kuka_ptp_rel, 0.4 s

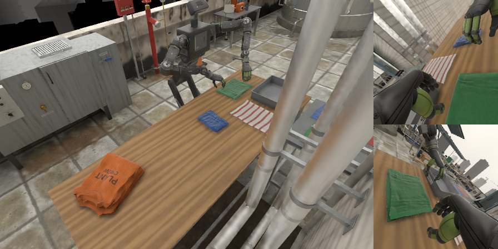R joints 63 62 -84 119 56 -31 17, 447 -135 129, 17 17 -97, 63 74 24, 39, tips 15 20 124, 21 74 125, 4 75 125, -13 75 122, -28 77 109. L joints 105 35 -136 100 16 -11 89, 542 93 131, 17 -17 -97, -70 67 -24, 40, tips 15 -20 124, 21 -75 126, 4 -74 125, -13 -75 122, -27 -77 109. Torso joints 461. Base. Camera 1356 -1382 1113, -54 49 -68, 70 71 -4

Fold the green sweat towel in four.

R: PTP_REL {A1 6.34, A2 -3.54, A3 -6.56, A4 -2.72, A5 17.17, A6 -1.60, A7 -21.02}
R: GRIP(37.7)
R: SET_thumb({thumb_x -0.5, thumb_y -1.2, thumb_z 0.1})
R: SET_index({index_x 0.1, index_y -1.1, index_z 0.0})
R: SET_ring({ring_x 0.0, ring_y -1.1, ring_z 0.0})
L: PTP_REL {A1 1.89, A2 -11.97, A3 -6.71, A4 -11.13, A5 1.48, A6 15.82, A7 -0.98}
L: GRIP(36.8)
L: SET_thumb({thumb_x 0.0, thumb_y -3.3, thumb_z -0.5})
L: SET_index({index_x -0.1, index_y 3.0, index_z -0.4})
L: SET_middle({middle_x 0.0, middle_y 1.5, middle_z -0.5})
L: SET_ring({ring_x 0.0, ring_y 1.0, ring_z 0.0})
L: SET_little({little_x 0.0, little_y 1.1, little_z 0.0})
